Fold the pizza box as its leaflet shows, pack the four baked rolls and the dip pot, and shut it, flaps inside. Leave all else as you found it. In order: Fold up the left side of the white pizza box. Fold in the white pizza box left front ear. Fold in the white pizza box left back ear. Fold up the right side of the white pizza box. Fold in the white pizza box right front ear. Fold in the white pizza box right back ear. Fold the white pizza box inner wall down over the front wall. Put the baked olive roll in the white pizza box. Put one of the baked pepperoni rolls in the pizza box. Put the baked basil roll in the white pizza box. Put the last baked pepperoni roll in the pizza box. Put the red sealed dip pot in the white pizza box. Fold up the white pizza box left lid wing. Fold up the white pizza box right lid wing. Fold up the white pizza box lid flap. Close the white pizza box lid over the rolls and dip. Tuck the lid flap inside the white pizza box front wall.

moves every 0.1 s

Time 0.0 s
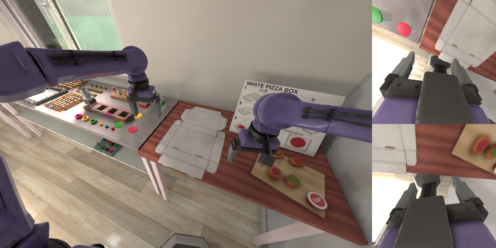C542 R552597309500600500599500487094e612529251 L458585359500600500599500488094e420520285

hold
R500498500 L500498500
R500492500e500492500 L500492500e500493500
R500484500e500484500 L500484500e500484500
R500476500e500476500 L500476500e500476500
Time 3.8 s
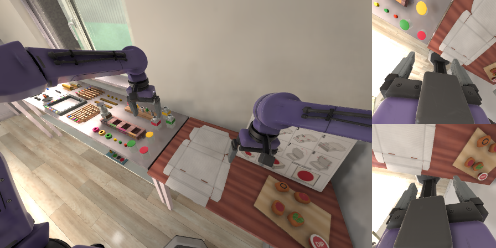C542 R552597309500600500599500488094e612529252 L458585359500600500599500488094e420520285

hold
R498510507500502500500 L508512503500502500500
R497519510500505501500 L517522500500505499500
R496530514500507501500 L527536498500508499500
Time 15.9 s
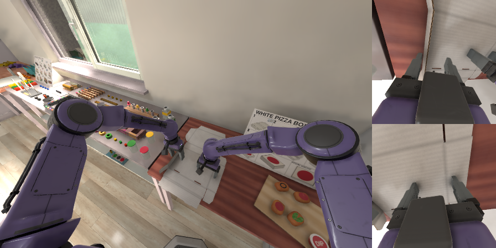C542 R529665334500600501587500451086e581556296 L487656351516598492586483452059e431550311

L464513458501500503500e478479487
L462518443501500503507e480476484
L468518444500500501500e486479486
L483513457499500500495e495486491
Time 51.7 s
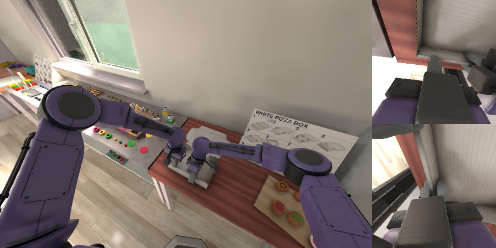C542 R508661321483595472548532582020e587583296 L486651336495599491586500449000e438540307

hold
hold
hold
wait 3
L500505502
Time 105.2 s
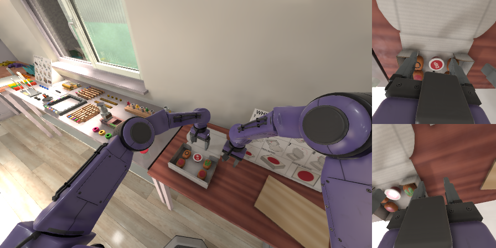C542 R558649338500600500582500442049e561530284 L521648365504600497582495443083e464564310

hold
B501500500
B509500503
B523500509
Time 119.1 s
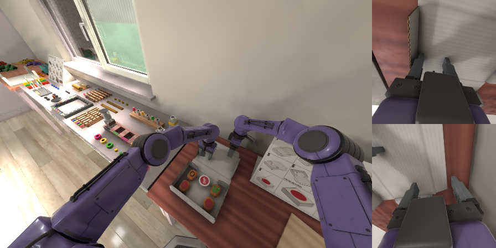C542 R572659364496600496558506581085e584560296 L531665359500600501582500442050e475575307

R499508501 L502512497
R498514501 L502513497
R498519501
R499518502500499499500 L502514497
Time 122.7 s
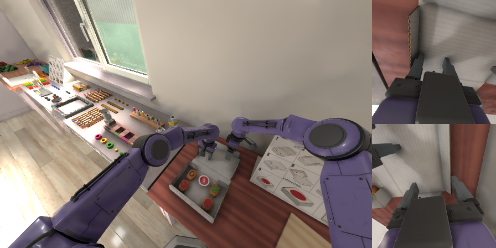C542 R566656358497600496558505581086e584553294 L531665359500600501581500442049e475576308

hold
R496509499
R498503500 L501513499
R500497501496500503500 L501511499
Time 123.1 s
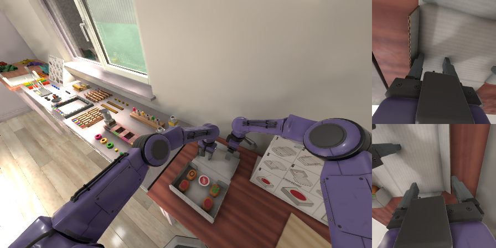C542 R566655357497600495558506581085e584552294 L531665359500600501581500442049e475576307

R503496506 L500501499
R507499510 L499490498499501500500
R510506513500500502500 L499478494
R509512511502501503500 L498468488501502499460e487464504
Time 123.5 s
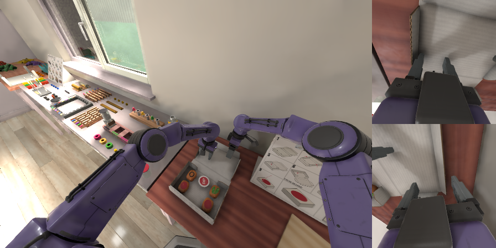C542 R568656359494600493558509581085e584555293 L530660356500600500581500441050e473570306

R507517509504501505500 L498467471501503499460
R505521506505501507500 L498470455501505498460
R503516504505501506500 L494478444501506498484
R502508502503500503460 L488486440502506497500
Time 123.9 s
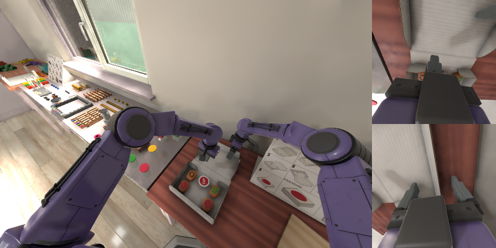C542 R570662362487599499559509580085e588561293 L529651341503600502577499437000e467552305

R500501500501500501460 L478496436502508497500e481452484
R499500500500500500460 L469502433502509497500e482457482
R499500500500500500460 L464509434502510497500e488463480
R500501500500500500467 L466513440503509497500e498469478
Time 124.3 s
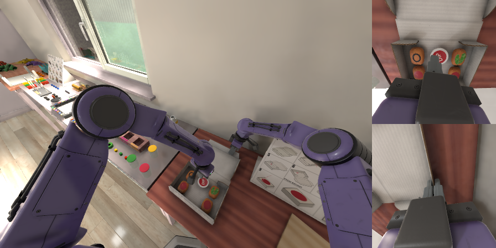C542 R570661362487599499559509581002e589561294 L518651318508600506570499429000e462535299

R501503499 L475518457502506498500e508483483
L486522476e514497491
L495526491499501500500
L499529498
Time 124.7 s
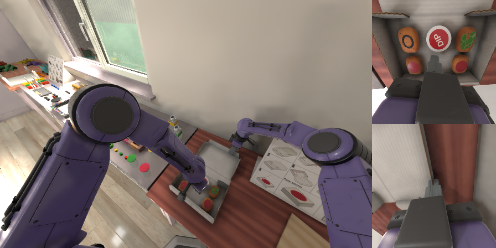C542 R570661362486599499559509580002e588561294 L513659309509599507567499426000e466531294

L500529500
L500525501e515517505
L500516500e507512505
L501512501e503509505
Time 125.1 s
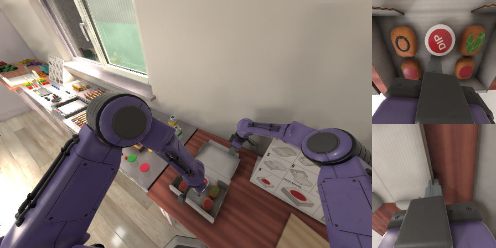C542 R570661363487599499559508580002e588561294 L513665310509599507567499426000e470536297

L501512501500500500500e504509503
hold
hold
hold
R500497500500500500500
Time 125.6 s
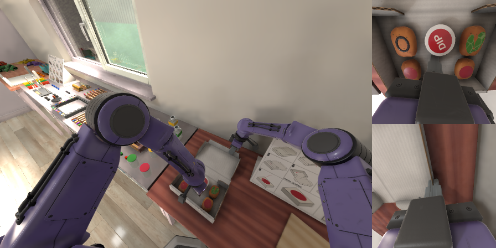C542 R570661363487599499559508580002e589561295 L513665310508599507567499426000e469537298

R500489500
R498474498502499499500
R496460495503499498500
R491444488506499496500e504447477
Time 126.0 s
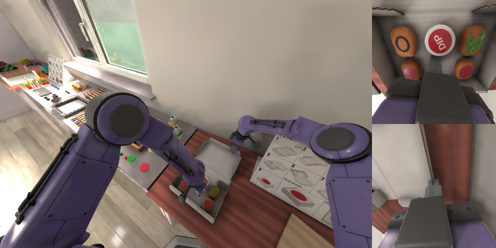C542 R570653362489599502559505581002e589553292 L513665309508599506567499425000e469537297

R484433481508499494500e500436467
R475427469511499492500
R467427457513499491500
R458434445514499490500
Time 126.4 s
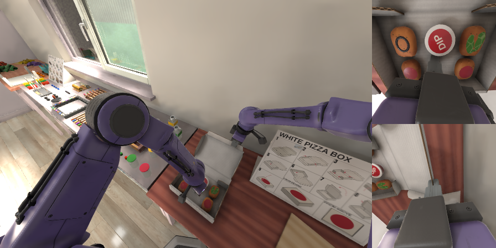C542 R562628352499599516559488580002e585527277 L512665310508599507567500426000e468537298

R452444437513499491500
R453461438512499491500
R457477443510499492500e455467440
R464489452508499493500e481483459
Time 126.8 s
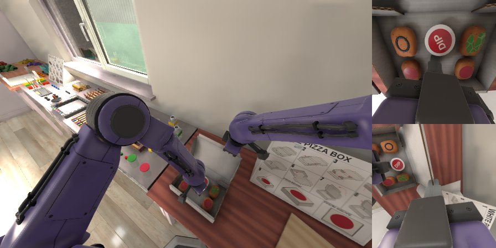C542 R546611330511594533556467576002e568507253 L513665310508599507567500426000e469537298

R471494462506499495500e506494478
R485498481e526503500
R501501505499499500500e538511519
R518504530495499503500e554523536
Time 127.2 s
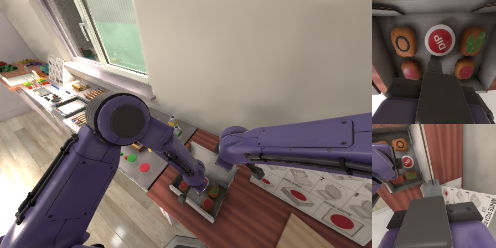C542 R540610320515591538554461574002e573507249 L513665310508599507567499426000e469537298

R533509551491499506500e559534545 L501510501
R543522565488500509500e555546552 L501501501
R549538572486500510500e541553555 L501484501
R546549566485501510500 L501469501
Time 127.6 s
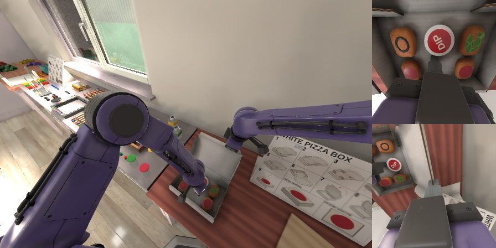C542 R552616339505597525557477579002e591521265 L512664309508599506567499426000e467536296

R539551552487501509500 L500461501500501499500
R527541535491501507500 L499467494501508501500
R516527520495500504500 L498478486502520503500
R508514510498500502532 L497486477503534504514
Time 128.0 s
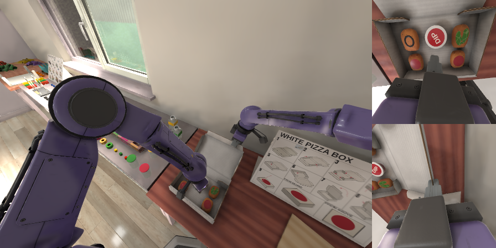C542 R564630353496599511558493581002e597539279 L513652308508599507563500422000e460528294

L496492471503546506500e488498503
R501500501 L495495468504551506525e490500504
R499494500500500500500 L493498467504550505500
R500485501498500501500 L491500467504548504505
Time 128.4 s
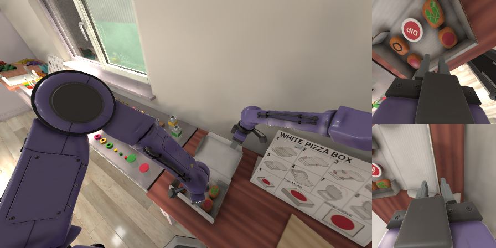C542 R565632355494599510558495581034e597540280 L511649297506600508504507400025e457528294

R500475501496500502500 L490501466504547504500
R503476506494500502500 L489503468503543503500e499500500
R506488515492500500500 L488504470502536502500e500501500
R510503525491500498466 L487508474501524502500e503501500
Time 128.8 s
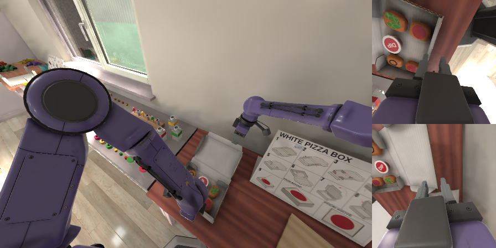C542 R566624357492600504558501581034e596540281 L507650285506599509451511414030e456527295

R511513532491500497500 L487512479501512501500e511501497
R509513528493500497500 L488515484500504500517e516502496
R506508516 L491515488e515503497
L495511491500500500528
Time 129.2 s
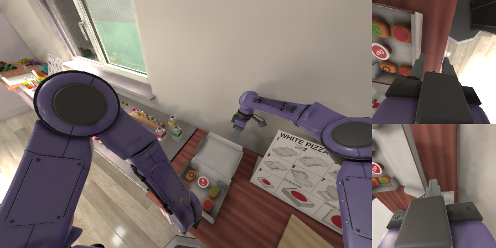C542 R569628366496600494558508581000e588550290 L503654278507599509441511420047e461527292

hold
hold
hold
hold
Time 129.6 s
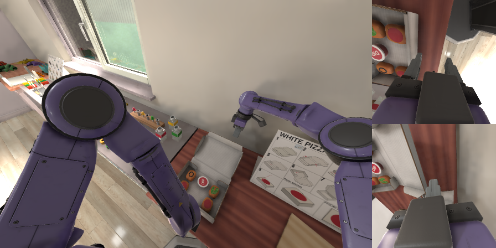C542 R569628367496600494558507581000e588550291 L502656277506599509441511420060e462528293

hold
hold
hold
hold
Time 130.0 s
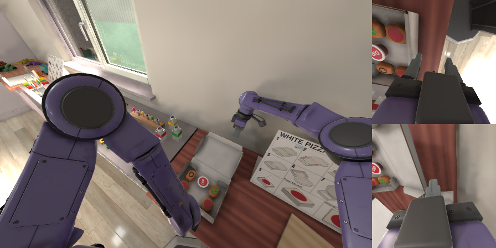C542 R569628367496600495558507581000e588550290 L502656277506599509441511420060e462528293

hold
R499500499
R499499499
hold
hold
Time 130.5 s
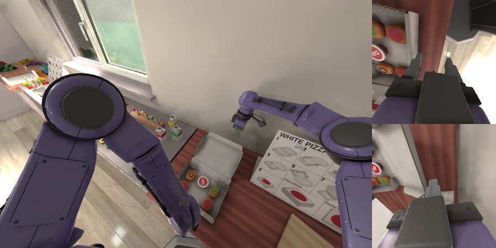C542 R569628366496600495558507581000e588550290 L502656277506599509441511420060e462528292

hold
R498519499498500501500 L497504497500499500500
R496539497497500502500 L495507495500499500517
R494555494495500503500 L494509493
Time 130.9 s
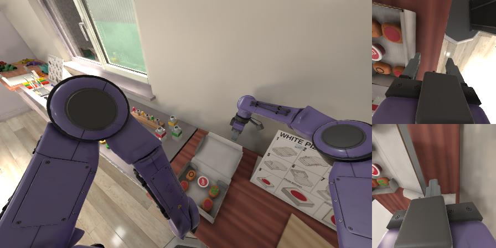C542 R568636366494600492558510581000e587553292 L501657276506599509442511419077e464528292

R494554494495499504500 L496508495499499500528
R493539492494499504500 L499505498
R491520489495499504500 L502502502
R488499484494500504500 L503500504
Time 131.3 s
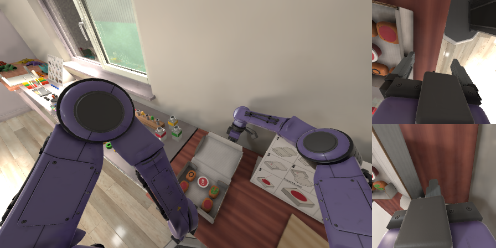C542 R565649362489598485557518580000e586562294 L501659276506599508443510419094e465530292

R484484476493500505500e510489494 L502500503
R476466466490500507500e514477488
R469455456488500509510e516471486
R464461449485500510507e514475486
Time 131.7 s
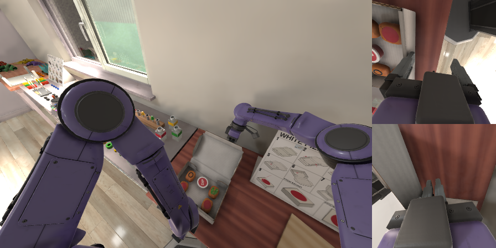C542 R557637350481594473555533577007e590555291 L501659276506600508443510419094e465530293

R465472451483500511509
R469486456481500513500
R473495463481500513529
R478505469481500513500
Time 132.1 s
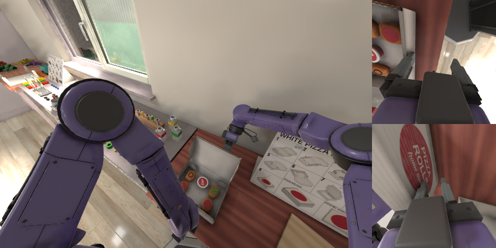C542 R547632336469584456549554569035e593553289 L501659276506599508443510419094e465530293

R482515474482500512516
R485528478483500512500
R487537480484500511514
R488537482485500511500
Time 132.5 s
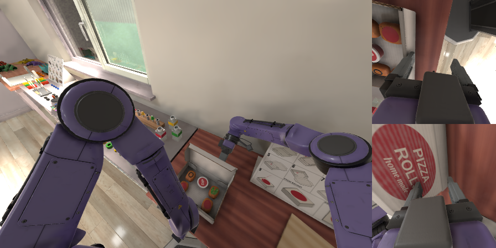C542 R540642327456565438538576553065e592563292 L501659276506599508443510419094e465530293

R488530483486500510500
R488518484490500507500
R489509485
R490504486500500500500
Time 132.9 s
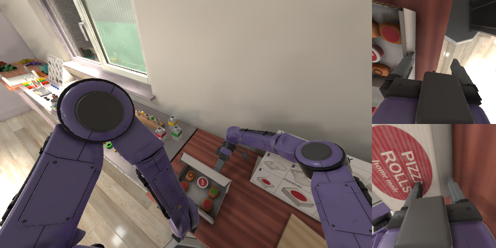C542 R537648322451554431531584544065e590573294 L501659276506599508443510419094e465530293

R491502487504500498500
R492502489509500494500
R494502491514500490500
R496503494518500487500e509468491
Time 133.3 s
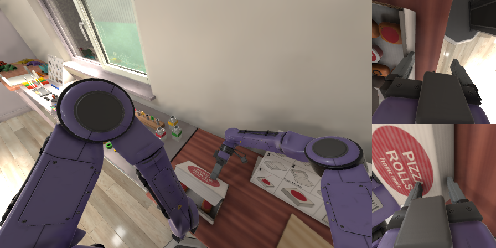C542 R534649318456565438538576552065e592567293 L501659276506600508443510419094e465530293

R497503496520500486500
R498504497519499487500 L499497498500500501500
R498504497517499488500 L498495496499500501492
R498504498515499490500 L497493495498500501500
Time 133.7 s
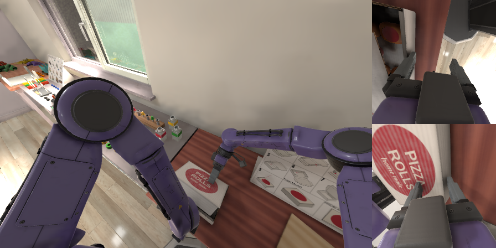C542 R533651317468583454548556567065e594557290 L500658275505600507443509418086e464529293

R498503498512500492500 L496494495498500501492
R499502499508500495500
R500502499504500497500
hold
